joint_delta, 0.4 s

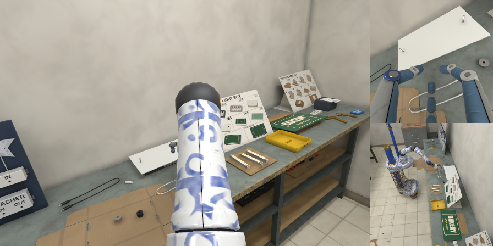R joints 34 53 0 80 82 28 39, 710 -296 116, 76 5 -64, -50 -58 -64, 38, tips 0 -27 147, 24 14 146, -23 14 147. Torso joints 586. Base. Camera -44 59 594, 82 -44 -36, -51 -86 -10

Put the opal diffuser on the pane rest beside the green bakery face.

R629678644383800574412501t500500500i500500500m501499500 B500500500
